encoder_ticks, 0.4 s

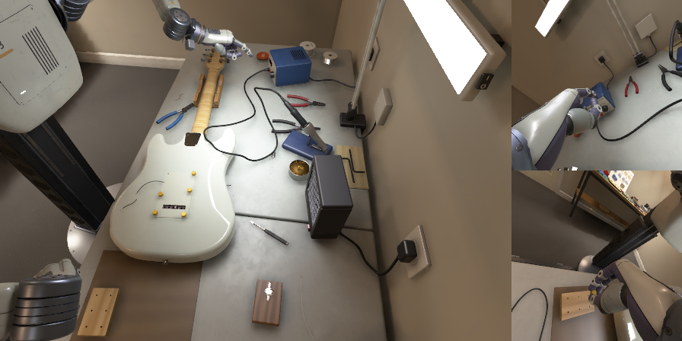R joints 101 64 -120 94 119 -96 -138, 406 -383 118, 1 1 -100, -95 30 -1, 3, tips 15 37 124, 24 54 125, 6 55 125, -10 42 56, -22 42 51. L joints 42 98 -74 135 4 -63 106, 429 464 138, 32 20 -93, -79 -48 -37, 0, tips 33 -78 94, 29 -110 121, 5 -40 64, -10 -37 59, -22 -37 54. Torso joints 641. Base. Camera 791 -405 716, -19 58 -79, 95 31 0
3200,2779,682,3116,3404,951,476,3,15,37,124,24,54,125,6,55,125,-10,42,56,-22,42,51,2523,3167,1209,3583,2096,1326,3258,0,33,-78,94,29,-110,121,5,-40,64,-10,-37,59,-22,-37,54,641,0,0,2048

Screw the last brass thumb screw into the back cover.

3192,2628,708,3205,3413,969,517,0,17,48,120,23,49,123,6,50,123,-11,42,56,-21,42,51,2524,3170,1211,3585,2099,1326,3256,0,33,-78,95,29,-111,121,5,-40,64,-10,-37,59,-22,-37,54,640,0,0,2048
